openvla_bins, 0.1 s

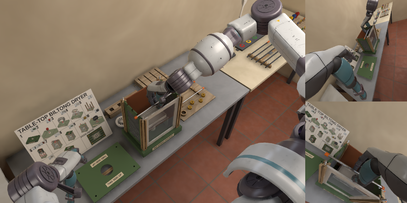R 18 11 1278, 1 66 75, -68 -55 49, 17, tips 21 40 153, 30 77 155, 6 76 155. L -250 256 859, 1 66 75, -7 75 -66, 119, tips 22 14 152, 30 -130 154, 6 -130 154. Base. Camera 1241, 0 -66 -75

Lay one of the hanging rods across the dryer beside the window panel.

128 127 127 128 128 128 37 129 128 128 128 127 128 128 128 128 128 128 128 128 128 128 255 128 128 128 128 128 128 128 128 128 128 128 128
